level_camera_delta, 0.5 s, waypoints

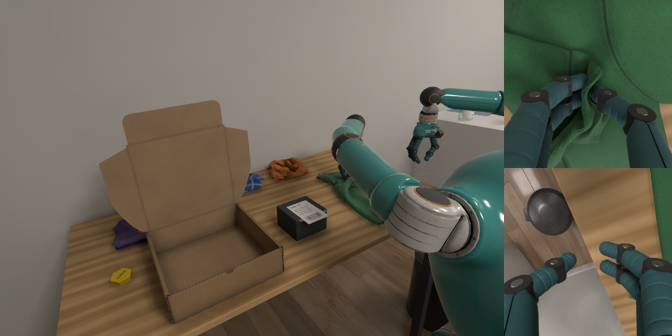R 624 459 1043, 0 100 0, -99 0 -15, 25, tips 0 -22 145, 12 20 147, -12 21 147. L 365 539 1099, -1 99 12, 100 0 6, 0, tips 0 8 147, 12 -8 148, -12 -8 148. Base. Camera 1362, -3 39 92, 100 9 0

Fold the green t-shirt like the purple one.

R494500511500499500500t500500501i500500500m500500501 L497492500500498500500t500469480i500525486m500525486 B500500500
